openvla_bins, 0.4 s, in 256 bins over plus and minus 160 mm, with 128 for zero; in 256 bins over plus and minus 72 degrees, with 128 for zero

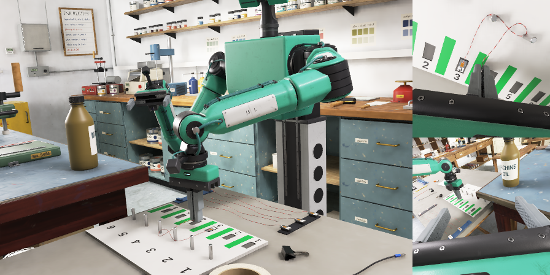R -195 -107 1352, -4 35 -94, -99 9 8, 110. L -23 182 954, 6 98 18, -82 -6 57, 2. Camera 393, -6 -98 -19

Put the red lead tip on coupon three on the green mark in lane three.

128 128 128 128 128 128 255 137 128 133 130 150 131 11
